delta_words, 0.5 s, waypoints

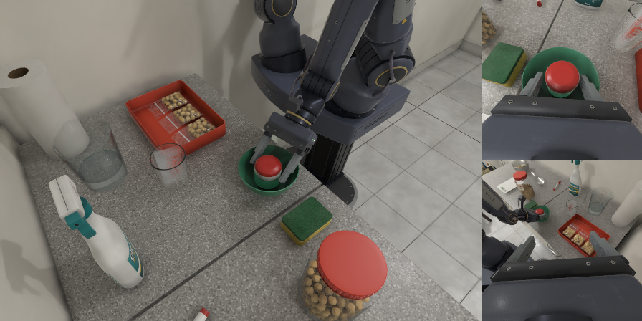R -63 245 790, -9 58 -81, -99 -2 10, 110. L 54 533 422, -51 63 -58, -75 0 66, 74. Camera 579, -2 77 64, 100 2 0

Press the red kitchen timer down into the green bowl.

R right 0 L right 2 up 15 away 2 tipaway 0
